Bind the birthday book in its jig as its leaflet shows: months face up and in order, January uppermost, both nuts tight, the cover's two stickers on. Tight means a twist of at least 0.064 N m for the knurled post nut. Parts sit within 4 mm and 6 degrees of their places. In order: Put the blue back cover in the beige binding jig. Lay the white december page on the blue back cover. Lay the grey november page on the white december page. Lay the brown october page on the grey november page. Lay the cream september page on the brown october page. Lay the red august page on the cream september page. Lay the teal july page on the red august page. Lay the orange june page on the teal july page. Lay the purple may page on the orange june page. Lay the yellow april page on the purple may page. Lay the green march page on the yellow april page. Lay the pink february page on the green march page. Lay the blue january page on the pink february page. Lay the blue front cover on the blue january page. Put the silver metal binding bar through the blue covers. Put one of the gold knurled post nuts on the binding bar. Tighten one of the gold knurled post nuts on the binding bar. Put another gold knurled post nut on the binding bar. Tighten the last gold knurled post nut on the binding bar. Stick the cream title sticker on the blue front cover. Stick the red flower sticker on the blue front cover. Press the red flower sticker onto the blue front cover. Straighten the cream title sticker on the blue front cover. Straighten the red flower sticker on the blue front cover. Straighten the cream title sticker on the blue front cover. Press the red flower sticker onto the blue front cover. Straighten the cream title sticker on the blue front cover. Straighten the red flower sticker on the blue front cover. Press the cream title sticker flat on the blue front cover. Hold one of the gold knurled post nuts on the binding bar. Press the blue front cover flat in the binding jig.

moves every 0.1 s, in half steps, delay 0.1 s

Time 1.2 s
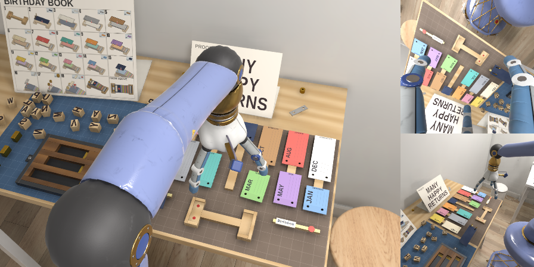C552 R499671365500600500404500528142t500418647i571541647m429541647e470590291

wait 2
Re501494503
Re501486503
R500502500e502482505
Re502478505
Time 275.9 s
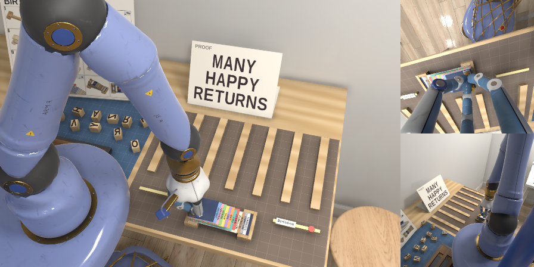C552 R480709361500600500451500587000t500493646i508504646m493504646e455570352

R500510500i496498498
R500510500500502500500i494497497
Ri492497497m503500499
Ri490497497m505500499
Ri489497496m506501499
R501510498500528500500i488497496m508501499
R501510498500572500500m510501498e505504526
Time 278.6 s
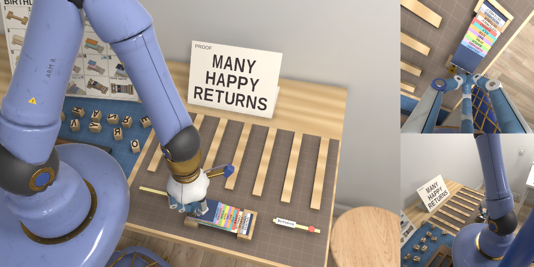C552 R481710361500600500473500404000t500491647i505502646m493503646e450575383

R499508502497614501500t500504498i496501498e499528549
R500508500500614500500t500506497i499500500e500530548
R500508500500614500500t500508496i499499500e500528541
R500508500498616499500t500505497i499499500m502499500e499526539
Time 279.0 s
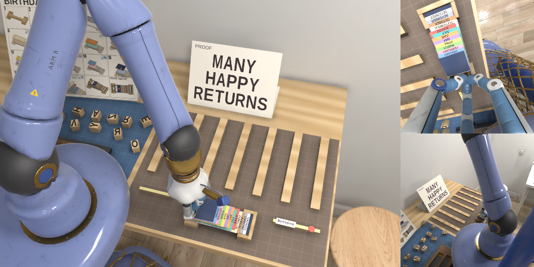C552 R480710361500600500406500466000t500492646i506504645m494503645e448579392

R502508501498590499500t500503498m503499500e501522529
R502508501498542499500t500502499m504499500
Ri499499500
R503508499500504500500m505499500
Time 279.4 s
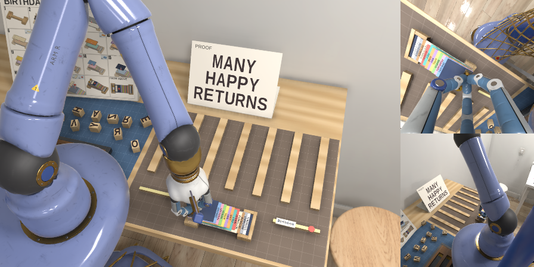C552 R480710361500600500403500525000t500492646i506504645m494503645e447582397

Rt500502499
Rm505499500
R501506498
R502500496m505500500
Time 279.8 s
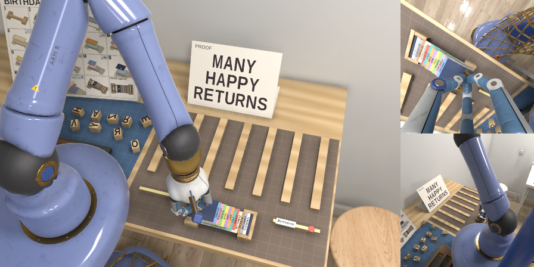C552 R480710361500600501404500527000t500491647i507503646m495503646e447582397

R503496497498492499500t500503499m504500499
R503496499498474499500m505501497
R500496500500444500500m502500497
R500496500500412500500m501499498
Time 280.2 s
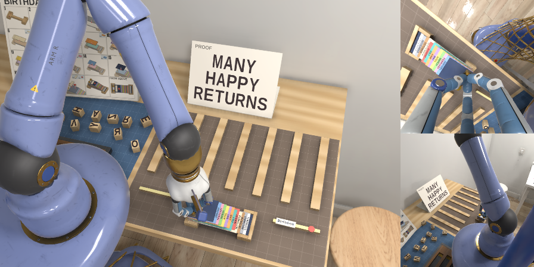C552 R480709361500600500401500512000t500491647i508504646m495504647e447581396

R500498500500394500500m501499499
R502500501502388501500m501499499
R502500501502386501500
R500498500500388500500
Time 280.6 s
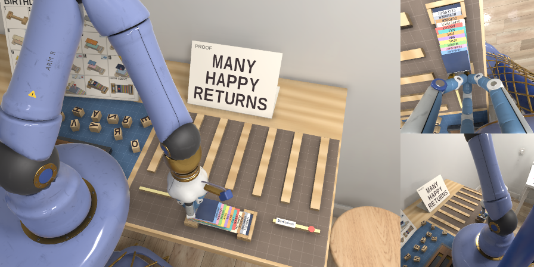C552 R481709361500600500423500437000t500492647i507504646m493504646e448577389

R498498499500388500500
R500500500502388501500
R502500501502388501500
R500500500502386501500
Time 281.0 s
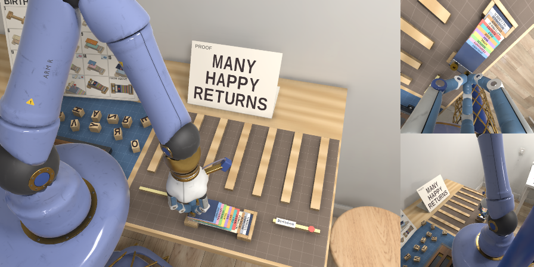C552 R480708361500600500487500401000t500492647i507504646m493504646e449573380

R498500499502388501500
R500500500500388500500
R500498500500390500500
R500498500502388501500
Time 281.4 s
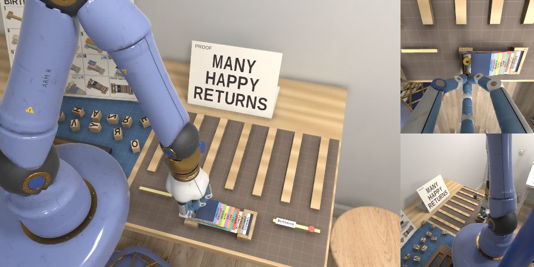C552 R480708361500600500575500434000t500492647i507504646m493504646e451571372

R501500498502390501500
R500500500500388500500
R499500502500386500500
R500500500500388500500
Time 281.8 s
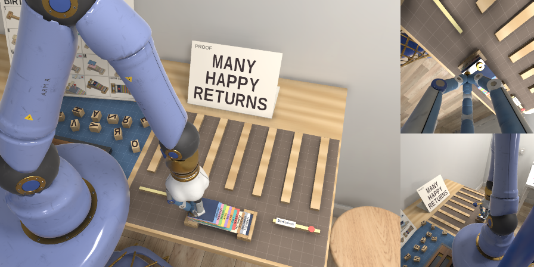C552 R480708361500600500599500514000t500492647i507504646m493504646e452570365

R501500498499388502500
R500500500499390502500
R499500502502388501500
R500500500502388501500
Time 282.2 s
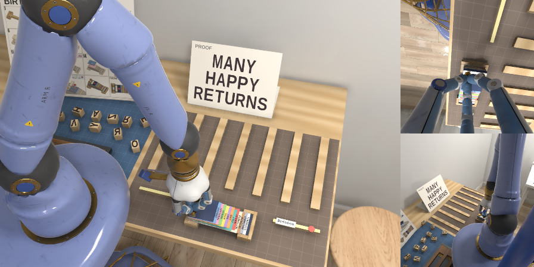C552 R480708361500600500553500585000t500492647i507504646m493504646e453569359

R500500500500388500500
R500500500500388500500
R500502500500404500500e504502484
R500506500500430500500
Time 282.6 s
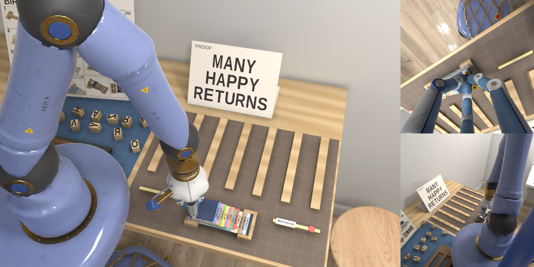C552 R480709361500600500471500596000t500492647i507504646m493504646e454569353

R500508500500460500500
R500510500
R500508500
Ri496498499m503498499
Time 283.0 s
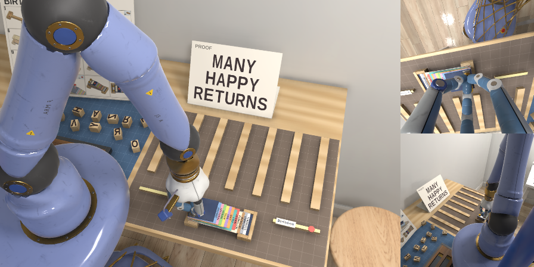C552 R480710361500600500448500585000t500492647i507504646m493504646e455570352

R501508498i495498499m505498499
Ri494497498m506497498
Ri492497498m508497498
R501508498500526500500i491496497m509497497
R501510498500572500500i490496496m510496496
R501510498500604500500
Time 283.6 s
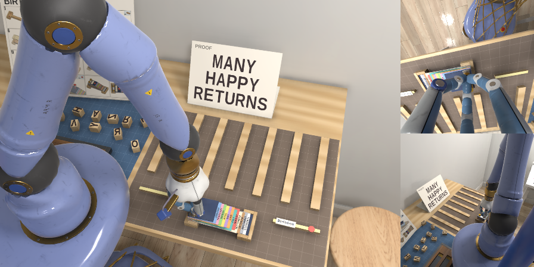C552 R480709361500600500454500589000t500491647i506503647m494503647e455570352

R501510498499614502500i499501498m501500499
R501510498499614502500
R499510497497614501500i498501497
R499508497497612501500i498500499m501499499
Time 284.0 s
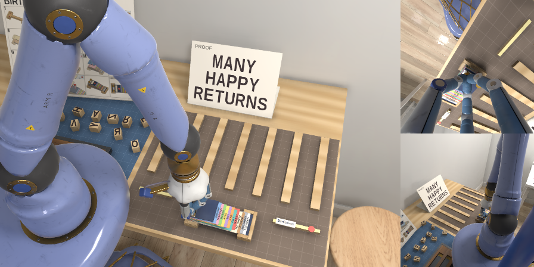C552 R481710361500600501522500597000t500491647i507503646m494503646e455570357

R498508499500614500500i498499500
R498508499500614500500m501497500
R498506499499616502500t500503499m502496500
R498508499499612502500t500502499i496498500
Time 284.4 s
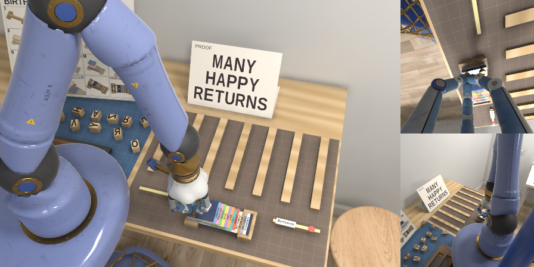C552 R481710361500600500593500538000t500492646i507504645m494504645e454570362

R498508499498614499500i498499500m502495500e502510538
R498508499498614499500e500510541
R498508499499614502500m501498500
R497508501499614502500m501498499
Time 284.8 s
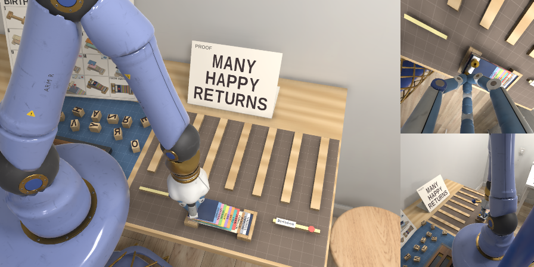C552 R481710361500600500594500465000t500491647i507503646m495503646e452571370

R497508501500612500500m500499499
R499508502500614500500m500500499
R499508502500614500500
R499508502498614499500
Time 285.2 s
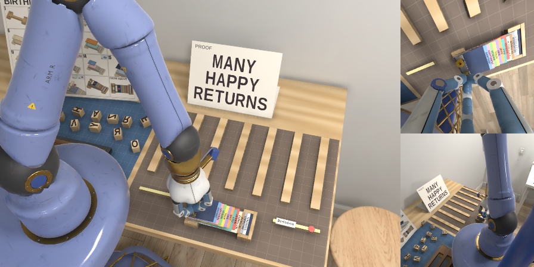C552 R481710361500600500535500406000t500491647i507503645m494503645e451573377

R497508501497614501500i498500500
R499508502500614500500t500504498i497500500m501500500
R500508500500616500500t500506497i495500500
R500508500500614500500t500507497i494501500
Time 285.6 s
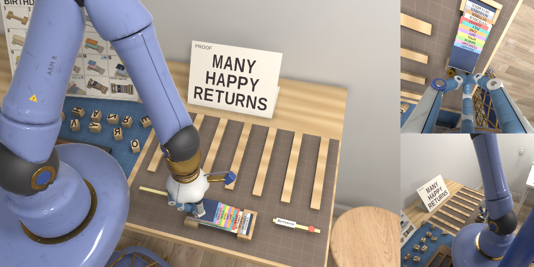C552 R480710361500600500453500412000t500492646i507503645m494504645e450576385

R499508502500612500500t500504498m502500500
R499508502500616500500t500502499i496501500
R501508503498614499500
R501508503498588499500i496501499
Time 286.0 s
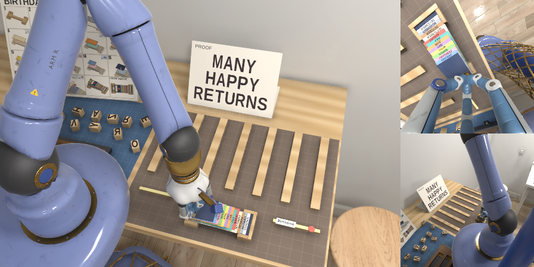C552 R480710361500600501401500488000t500492647i505503646m493504646e448580393

R501508503500544500500i496502499
R502508501i496502498
Ri498501499m504499499
Ri499500499m505498499
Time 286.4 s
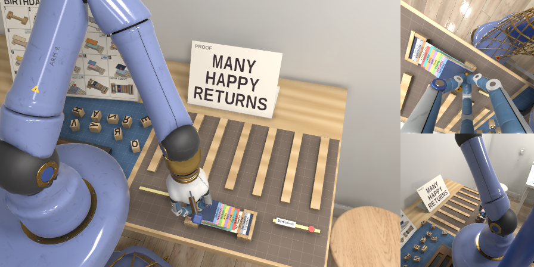C552 R480710361500600500404500527000t500491647i506503646m493504646e447582396

R502504501i499500500m507498499
R502500501m507498499
R501496498500492500500m508497498
R501494498500472500500
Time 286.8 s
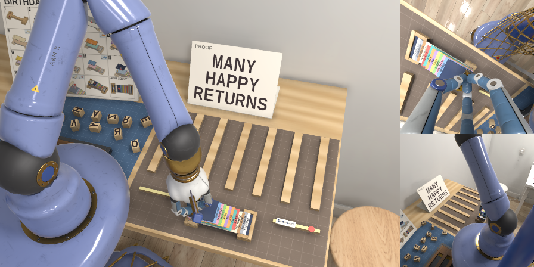C552 R480710361500600500403500526000t500491647i508504646m495503647e447581396

R502494501500444500500m503498498
R502496501500414500500m500499498e500486478
R500500500500394500500
R500500500500388500500
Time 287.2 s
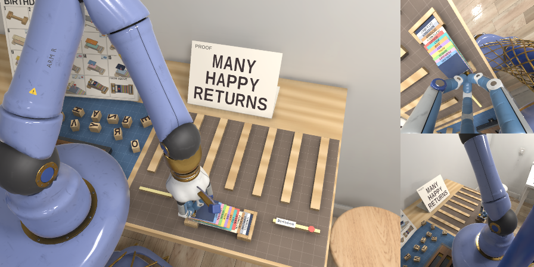C552 R480709361500600500403500474000t500491647i508504647m494504646e447579392

R500498500502390501500i498499499m501499499
R500500500502390501500t500502499
R500500500500388500500
R500498500500388500500
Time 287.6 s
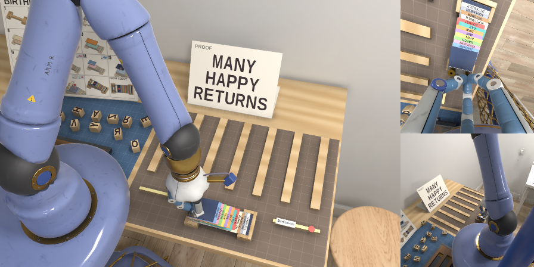C552 R480709361500600500457500410000t500492646i507504646m493504646e449575384

R500498500502388501500
R500500500502388501500
R500500500500390500500
R500500500500390500500
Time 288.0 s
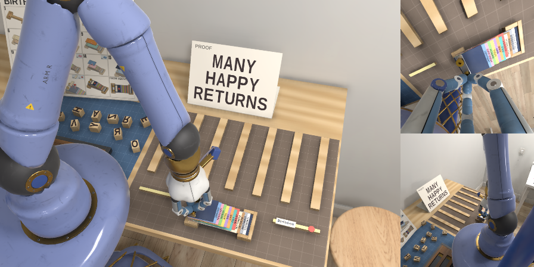C552 R480709361500600500540500409000t500492646i507504646m493504646e450572375

R500500500502388501500
R500500500501388503500
R500500500500390500500
R500500500500388500500
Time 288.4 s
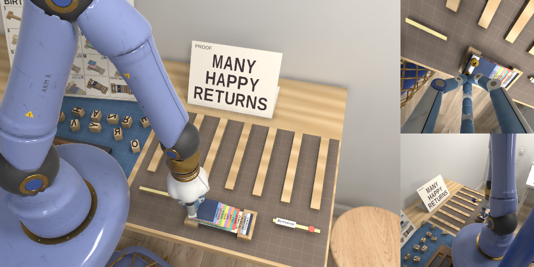C552 R480709361500600500596500472000t500492646i507504646m493504646e451570368

R501500498502388501500
R500500500502390501500
R500498500500388500500
R500498500500388500500
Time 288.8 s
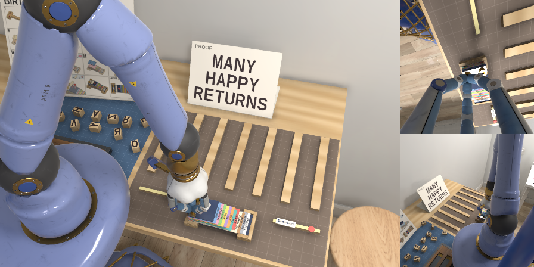C552 R480709361500600500584500555000t500492646i507504646m493504646e452570361

R500500500500390500500
R500500500500390500500
R500500500500388500500
R500500500500388500500
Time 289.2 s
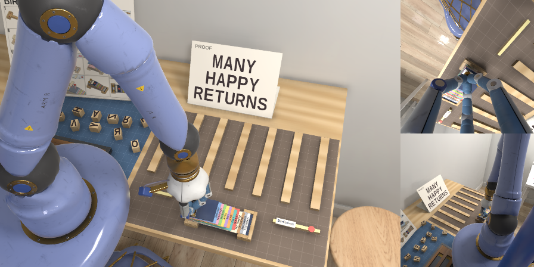C552 R480708361500600500512500599000t500492646i507504646m493504646e453569356

R500502500500404500500
R500506500500432500500e509504493
R500508500500462500500
R499510502500486500500
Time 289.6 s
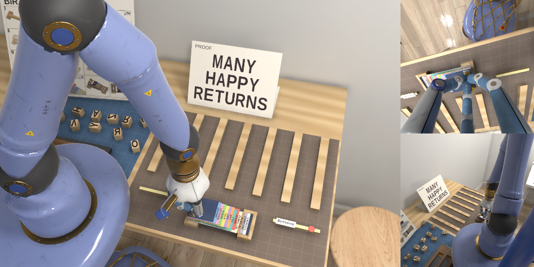C552 R480709361500600500451500587000t500492646i507504646m493504646e455570352

R500508500i498499499
Ri496499499m502499499
Ri495499498m504499499
Ri493498498m505499498
Ri492498497m507498498
R500508500500526500500i490498497m508498498
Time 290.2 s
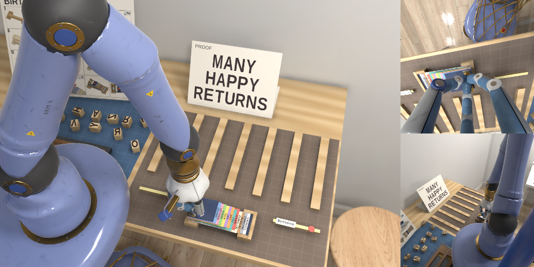C552 R480710361500600500447500585000t500492647i507503646m493503646e456570352

R500508500500572500500i490498496m508498497
R501510498499604502500
R501510498499612502500i499500499m501500499
R499508497499612502500
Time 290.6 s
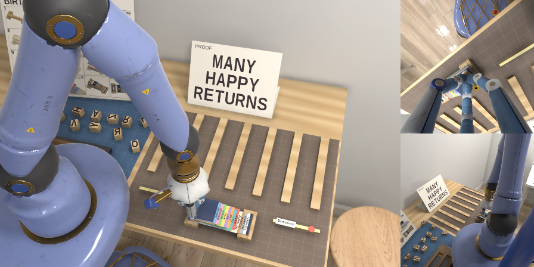C552 R480710361500600500500500600000t500491647i506503646m494503646e455570354

R499508497498616499500
R498508499498614499500i499500500
R500508500499614502500m501498500
R498508499499616502500
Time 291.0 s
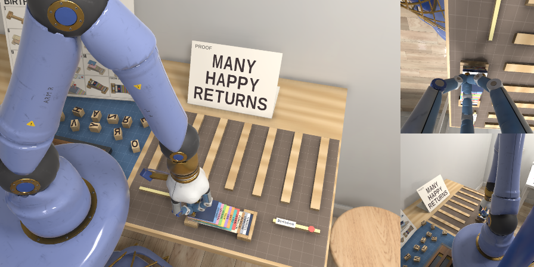C552 R480710361501600500568499574000t500491646i507503645m494504645e454570360

R498508499500616500500m501499500
R498508499500616500500
R498508499499614502500m502498500
R500508500499614502500
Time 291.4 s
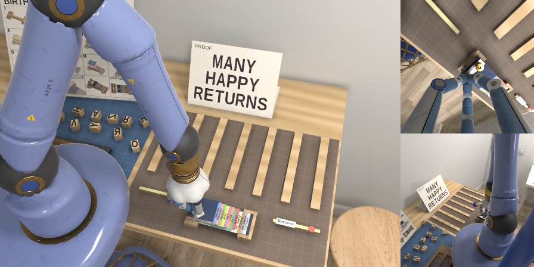C552 R480710361500600500599500485000t500491646i507503645m494504645e453571365

R500508500498612499500m501499500
R500508500498614499500m501499500e500512543
R499508502500614500500
R500508500500614500500
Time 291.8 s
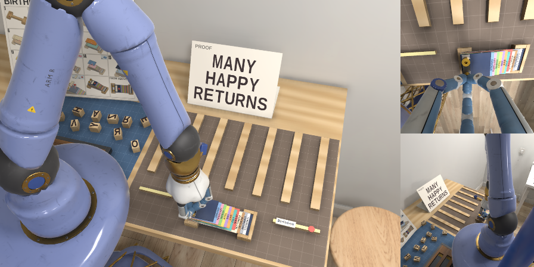C552 R480710361500600500555500416000t500491647i507503645m494503645e452572373

R500508500499614502500
R499508502500614500500t500503499
R500508500498614499500t500506498m501500500
R500508500498614499500t500505498
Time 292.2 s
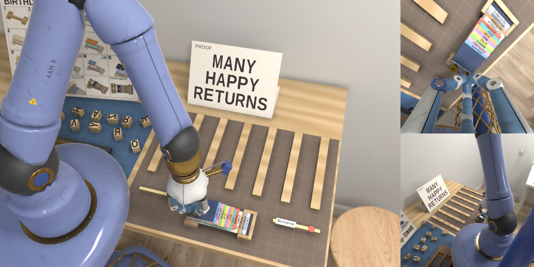C552 R480710361500600500473500404000t500491647i507502645m494503645e451574381

R502508501498614499500t500507497
R500508500500614500500t500509496
R500508500500614500500t500510495
R501508498498614499500t500505498m502499500
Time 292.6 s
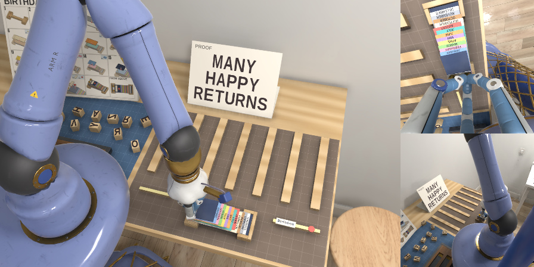C552 R480710361500600501409500458000t500493646i507503645m494503645e449578389

R501508498498612499500t500502499m503499500
R500508500500590500500m504498500
R500508500500544500500t500501499m505498500
Rt500502499m505498499
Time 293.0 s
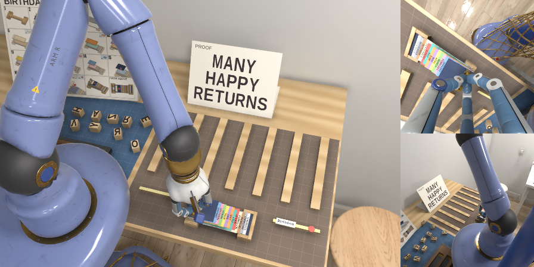C552 R480710361500600501403500525000t500492647i507503646m494503646e448581395

R501508498
Rm505498498
R501506498m505499498
R501500498m505499497
R501496498498492499500
R503494499500474500500m502499498
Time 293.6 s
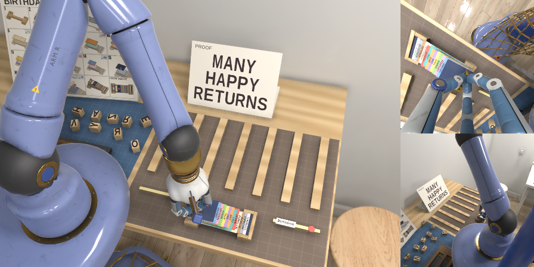C552 R480710361500600500403500526000t500491647i508503646m495504646e447581396

R500494500500444500500m501499499
R500496500500412500500m501499500
R500498500500394500500
R500500500500390500500m501499499
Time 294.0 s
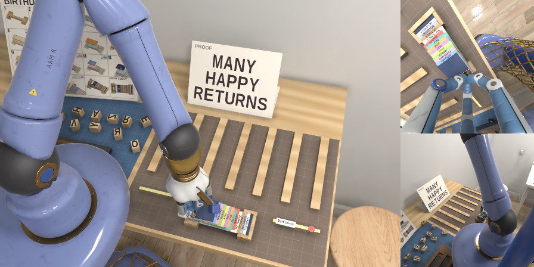C552 R480709361500600500403500474000t500492647i507504646m493504646e447578391

R500500500500388500500
R500500500502388501500
R500500500502388501500
R500498500500388500500
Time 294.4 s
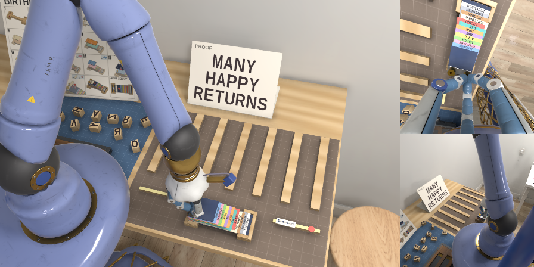C552 R480709361500600500457500410000t500492647i507504646m493504646e449574383

R500498500500390500500
R500500500500390500500
R501500498500388500500
R500500500501386503500
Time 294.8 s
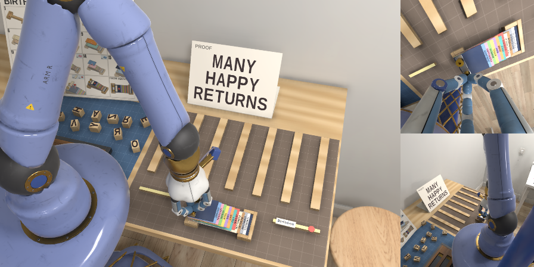C552 R480709361500600500530500404000t500492647i507504646m493504646e450572375

R500500500501388503500
R502500501502388501500
R500500500502390501500
R500500500500388500500
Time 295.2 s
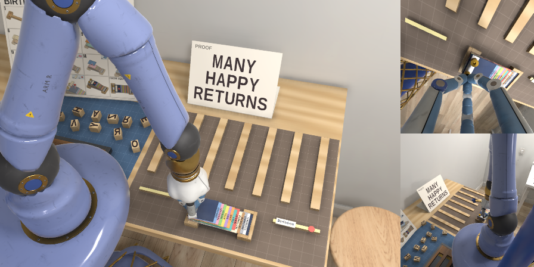C552 R480709361500600500596500471000t500492647i507504646m493504646e452570367

R500500500500388500500
R500500500502388501500
R500498500502388501500
R500498500500388500500
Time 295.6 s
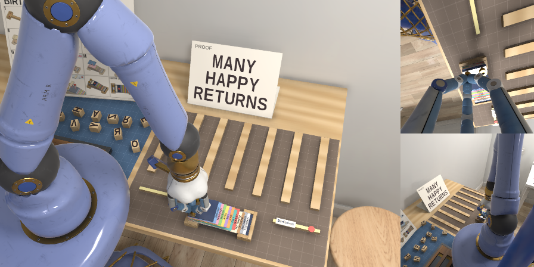C552 R480709361500600500584500555000t500492647i507504646m493504646e453570361

R500500500500388500500
R500500500500388500500
R500500500500388500500e503500482
R500500500500388500500
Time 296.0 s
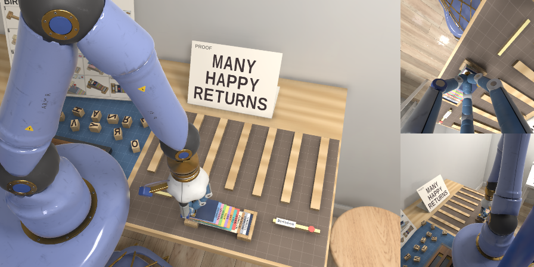C552 R480709361500600500524500597000t500492647i507504646m493504646e454569355

R500502500500404500500
R500506500500432500500
R499508502500460500500
R500510500500484500500
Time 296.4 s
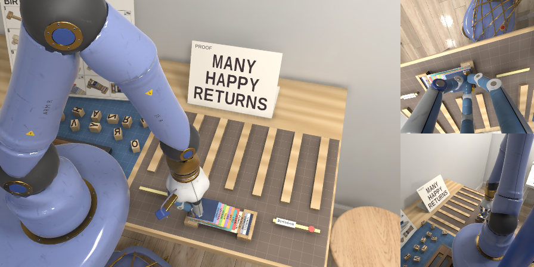C552 R480709361500600500454500589000t500492647i507504646m493504646e455570352

R500508500i498499499
R500508500i496499499m503499499
Ri495498498m504498499
Ri493498498m506497499
Ri492498498m507497499
R501508498500528500500i490498497m508497498
R501512498499574502500i489498496m508497497
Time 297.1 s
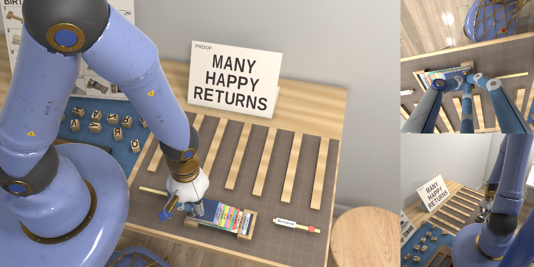C552 R480710361500600500447500585000t500492647i507503646m494503646e456570351

R501514498499604502500
R499514497500616500500
R499514497500618500500i499501499m501500498
R499514497499616502500m501501498
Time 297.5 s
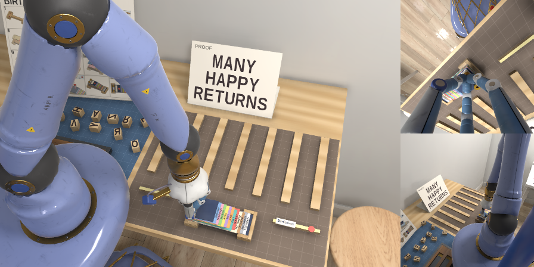C552 R481710361501600501513499599000t500491647i506503646m494503646e455570355

R499516497499618502500m501501497
R499514497497618501500t500503498i498500500m503500498
R500514500497618501500t500505497i497499500
R500514500499616502500t500506497m502498500
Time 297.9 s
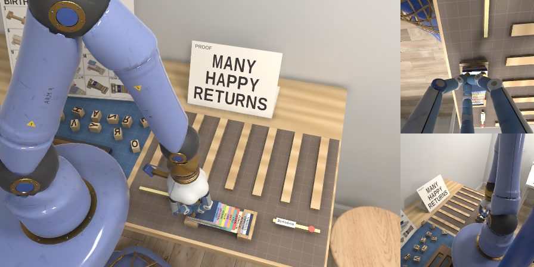C552 R480710361500600500585500553000t500492646i506504645m493505645e455570361

R499516497500618500500i495497501m503498501e510514534
R499516497498618499500t500503499i494496500m506496500e509514536
R498518499497616501500t500502499i493496499m507496499
R498520499499618502500
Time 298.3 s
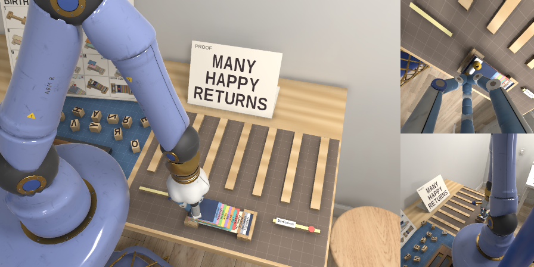C552 R481710361501600500595499470000t500492646i506502645m493503645e453571368

R496520500499618502500t500503499i499502500m501500500
R496520500499616502500t500503499i498505500
R497520501499618502500i497508500m499500500
R500520500499618502500t500505498i494510500
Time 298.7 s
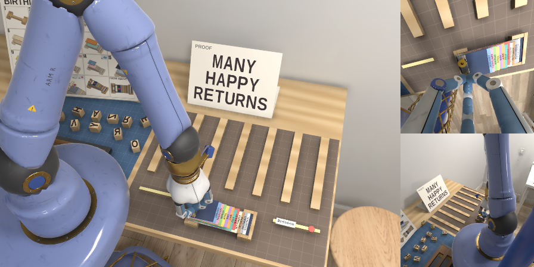C552 R481710361501600500538500408000t500491646i508501645m496504645e452573375

R500520500499616502500t500506498i492510501m496496502
R500518500497618501500t500507498i490509501m495494503
R501518498497616501500t500508498i487507499m494491503
R500520500497616501500i486507499m493489502
